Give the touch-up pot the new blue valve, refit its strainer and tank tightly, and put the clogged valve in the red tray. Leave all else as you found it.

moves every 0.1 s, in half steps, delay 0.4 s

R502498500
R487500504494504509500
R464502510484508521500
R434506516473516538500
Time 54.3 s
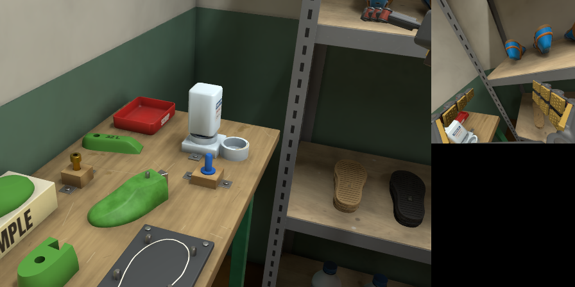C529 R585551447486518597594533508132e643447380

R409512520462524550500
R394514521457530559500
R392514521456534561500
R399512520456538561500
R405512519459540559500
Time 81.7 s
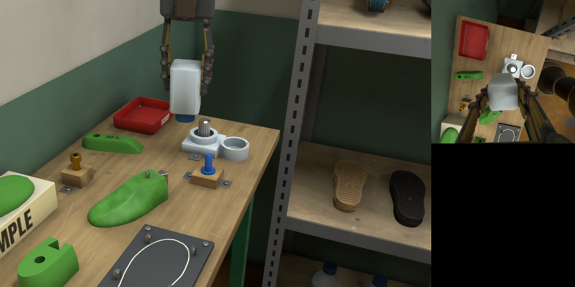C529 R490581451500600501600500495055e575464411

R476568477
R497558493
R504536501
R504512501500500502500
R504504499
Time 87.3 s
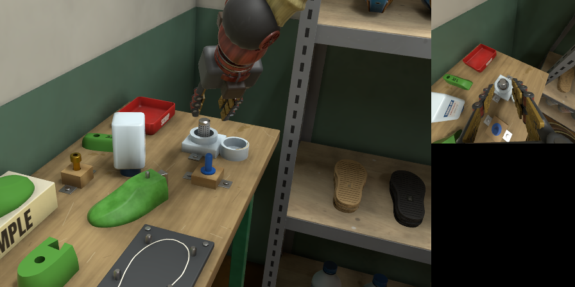C529 R505595452483576562597500526044e587467393

hold
hold
R500496498500500500468
hold
hold
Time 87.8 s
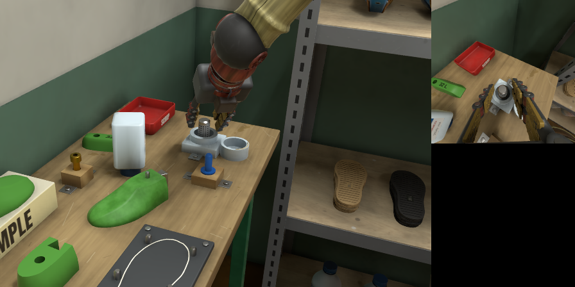C529 R503604459483577562596500526044e582473397

hold
hold
hold
hold
hold
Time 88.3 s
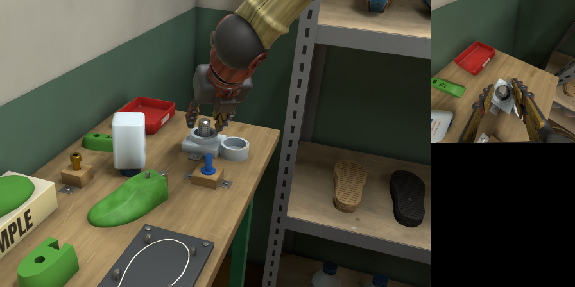C529 R503604459483577562596500526043e582474397

hold
hold
R502492498
R502472498
R502448498
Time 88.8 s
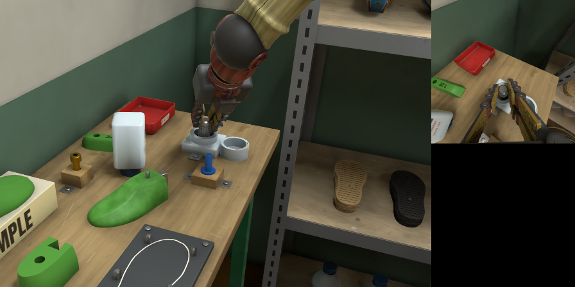C529 R503604459483577562596500526022e582474397

R502428498
R502424502
R497438516500502500500
R492462535500506500500
R484496564500510500500
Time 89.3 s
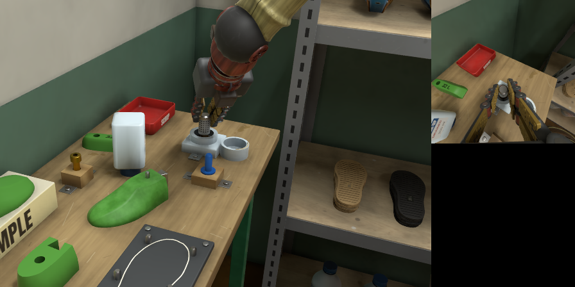C529 R503600459483576562596500527022e584470397

R478518585500510500500
R480542588500510500500
R484556574502508502500
R494566544
R499564514
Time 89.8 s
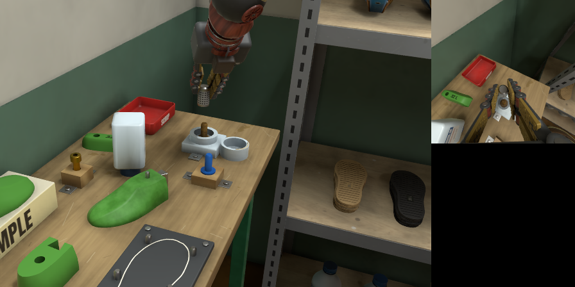C529 R501588466485577563597500523022e585465399

R502548498
R503528494502500500500
R503512496
R502502498
hold
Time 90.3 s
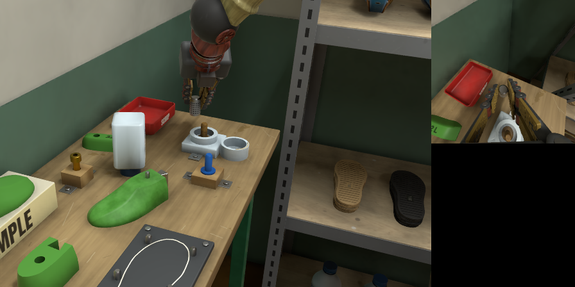C529 R497603481489577563598500517022e575477408

hold
hold
hold
hold
hold
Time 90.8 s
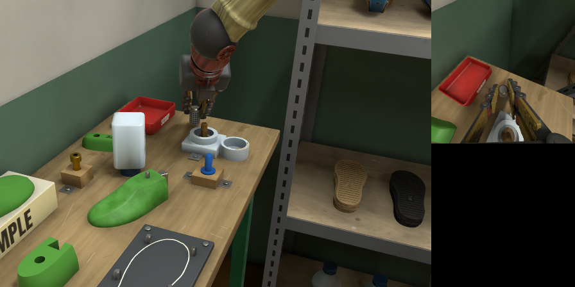C529 R497607481489576564598500517022e574481409

R501494496
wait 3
R504506499
R504512499
R502516498
R500508500500500502516
R502504498
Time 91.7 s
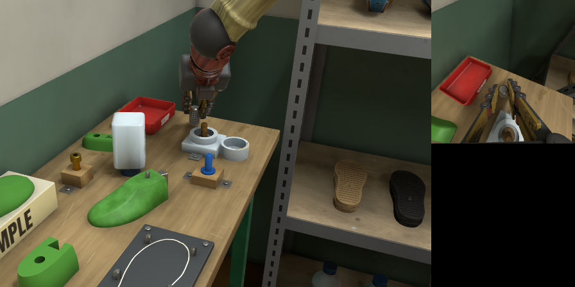C529 R497607481489576564598500517022e574480408

hold
hold
hold
hold
R502494498
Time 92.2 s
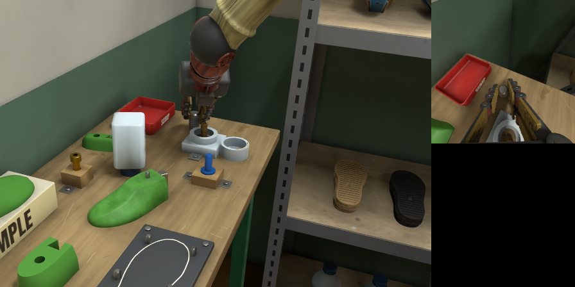C529 R497610481488576563599501517022e573483409

R502476498
R502456498
R502440498
R503436494500500500492
R506442481500498500500
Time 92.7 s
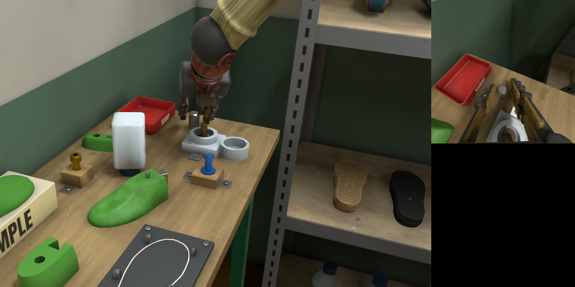C529 R497610481488576563598501517038e573483409

R512454459500496498500
R522468427500494498500
R528478401500494500500
R532486390500492500500
R530488394500492500500
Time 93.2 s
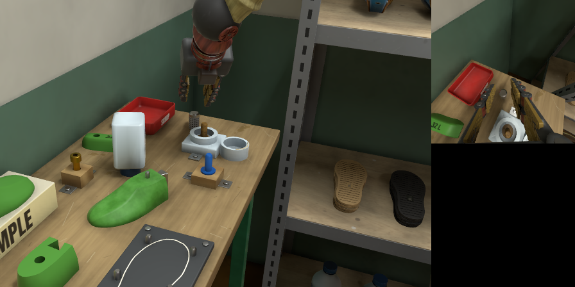C529 R497598480488576563598501518038e577474407

R524490413
R518492436498496498500
R511496463
R505496483498498500500
R503498494
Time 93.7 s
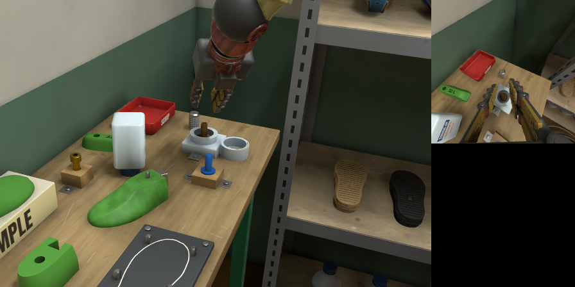C529 R504593457484576563597501524030e586466395

hold
hold
hold
hold
R502498500
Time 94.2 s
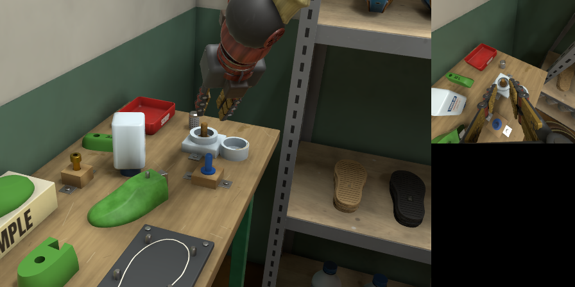C529 R506592448483576562596500526030e589463391

hold
hold
R502496500
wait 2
R499512518
R493530535
R491546547
R490546545
R494538533
R498526520
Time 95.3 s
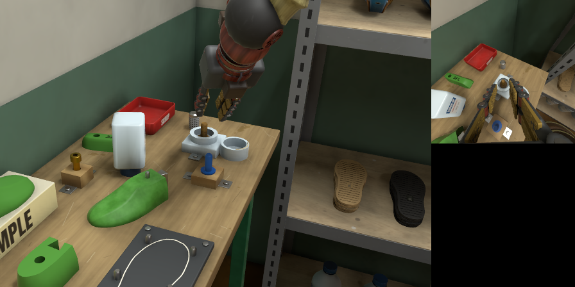C529 R506594450483577562596500526030e588464392

R502512509
R502502500502500500500
hold
R500496498500500500470
hold
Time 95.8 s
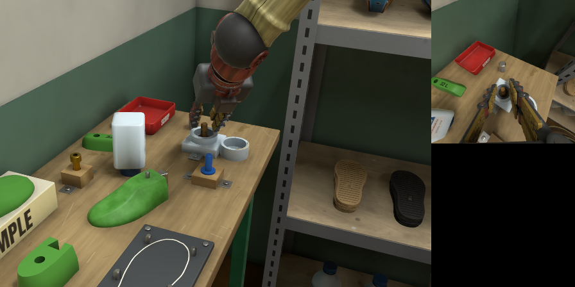C529 R503604459483577562597500526030e582472397

hold
R504498499
hold
hold
hold
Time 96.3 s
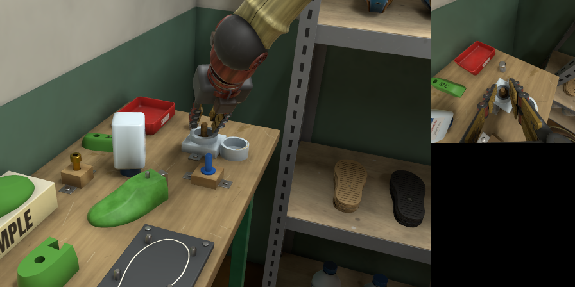C529 R503604459483577562597500526030e581472398

hold
hold
hold
R502492498
R502474498
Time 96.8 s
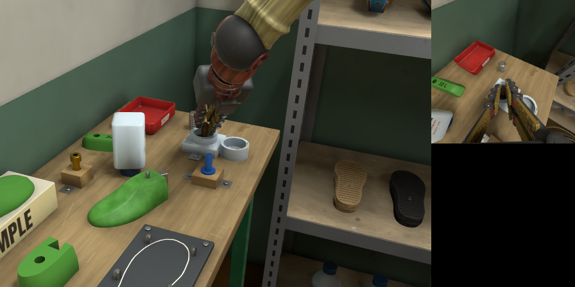C529 R503604459483577562597500526012e581473398

R502454498
R502436498
R500432500
R488440510
R471456525
R447478547500498500500
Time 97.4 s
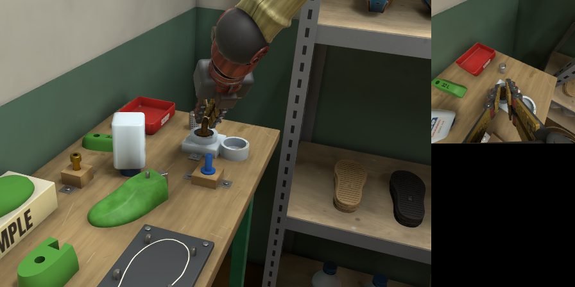C529 R503600459483577562596500526012e583470397

R427492566502496500500
R417498576502496500500
R415498576502496502500
R415496574500494502500
R420498571502494502500
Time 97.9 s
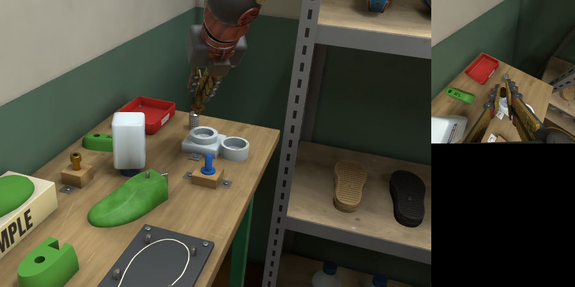C529 R497588464483577562596500527012e583465399

R434510559
R452526542502496502500
R476530520
R493524507
R502510498
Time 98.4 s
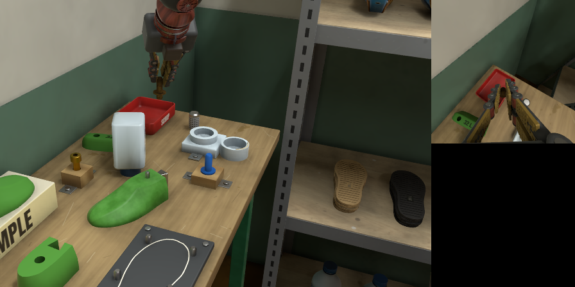C529 R476589483482577561595499530012e568475409

hold
hold
R502498498
hold
hold
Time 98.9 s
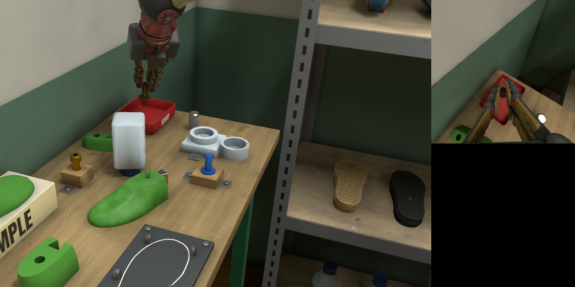C529 R469596489480576561595500531012e563483413

hold
R505494497
hold
hold
R503496496
hold
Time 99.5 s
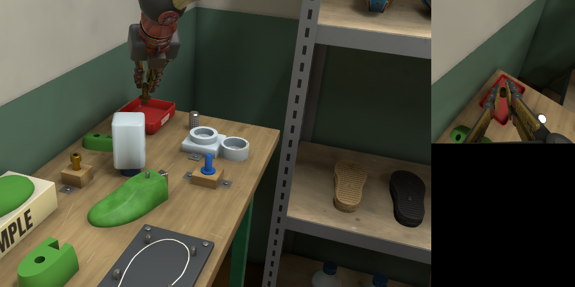C529 R469596489480576561595500531012e563483413

hold
R502508498
R502522498
R502536498
R502538498
R502530498
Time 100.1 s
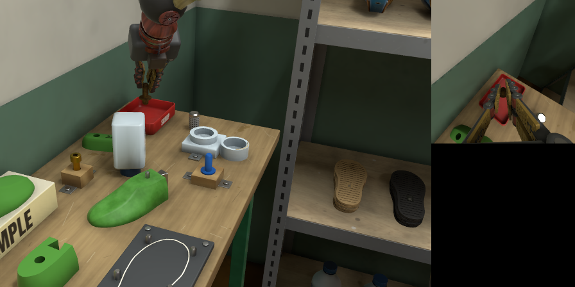C529 R469596488480576561595500531012e563483413

R502518498500500502518
R502504498
hold
hold
hold
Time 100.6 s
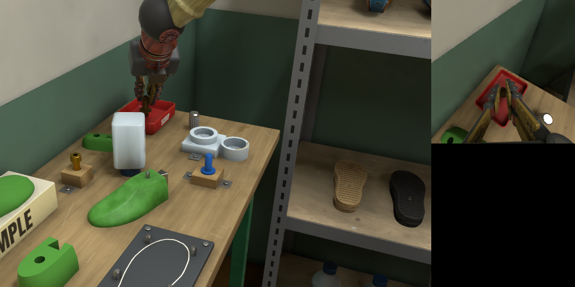C529 R469604489480577561595500531012e561488414

hold
R502494498
R503482496
R503466496
R502452498
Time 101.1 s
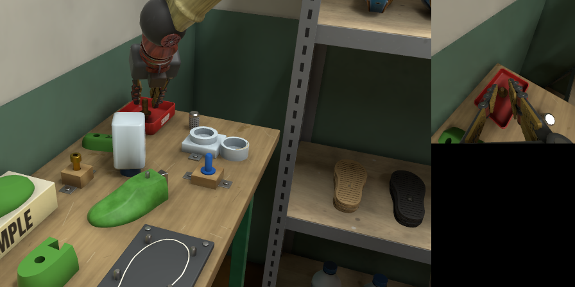C529 R469605489480577561595501531030e561489414

R505450497
R511454484494500497500
R523462464487498496500
R539476434477496492500
R553486412468492488500
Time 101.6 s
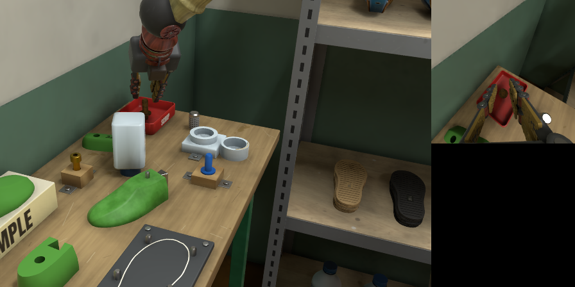C529 R469601488479577561595501531030e562486414

R562496397462492485500
R564498396462492485500
R564502394462494485500
R564502394462494485500
R562504395464494485500
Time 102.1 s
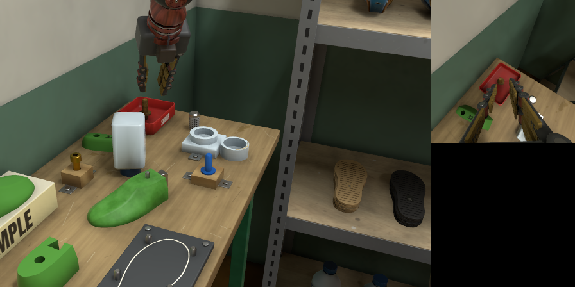C529 R476593477482585549594500534030e567473411

R562506395468494486500
R559508399472494487500
R558510405476494489500
R547508423479496492500
R537506442485498493500
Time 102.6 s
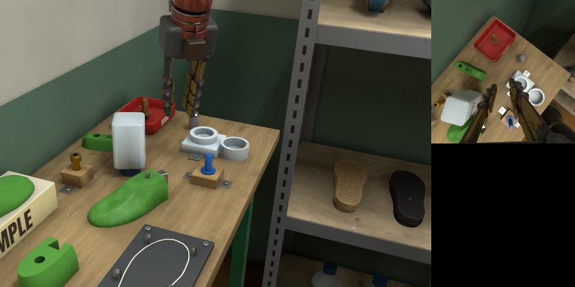C529 R491594451491597521592500539030e574461407

R521502465491498494500
R511502482
hold
R504498499498500500500
hold
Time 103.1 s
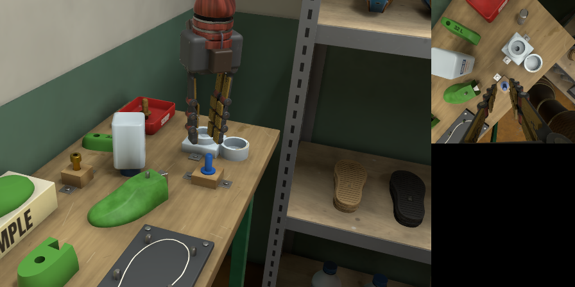C529 R503596431498600503590501543030e578457403

hold
hold
R504508499
R508522501
R508534501
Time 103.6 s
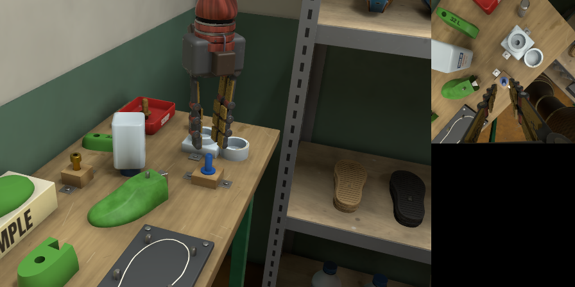C529 R505597429500600500590500543030e578457403

R504536501
R502528498
R502518498
hold
R502498498
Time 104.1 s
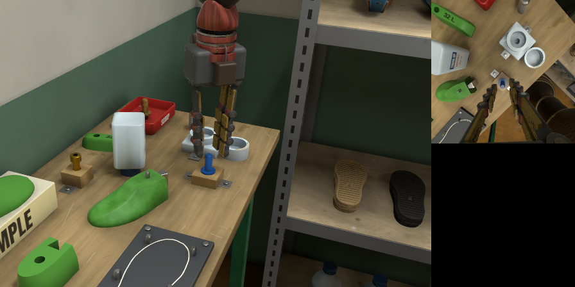C529 R505602429500600500590500543030e576459404

hold
R502496498500500500470
hold
hold
hold
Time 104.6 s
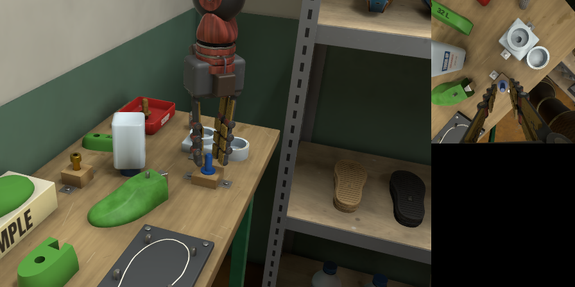C529 R505606430500600500590500543030e574462405

hold
hold
hold
hold
hold
hold
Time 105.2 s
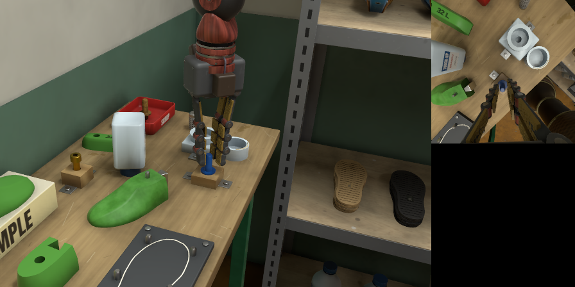C529 R505606430500600500590500543016e574462405

R502488498
R502472498
R502456498
R502448498
R503448505
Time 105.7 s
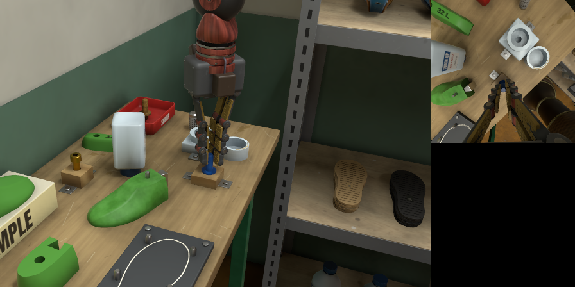C529 R505606430500600500590500543011e574462405

R501454516500504500500
R499470540500508500500
R495486572500512500500
R493496592500514500500
R492500600500516500500
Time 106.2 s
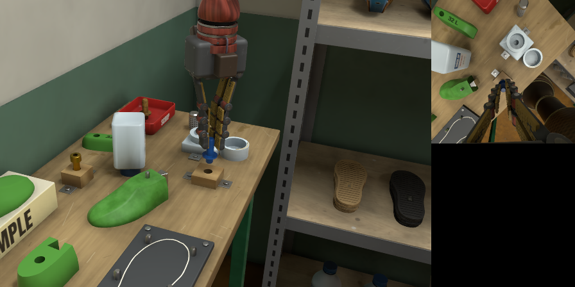C529 R505597430499600500590500543011e578457403

R493504594502516500500
R495508582502514500500
R500516557502510500500
R501524527502506500500
R501524506
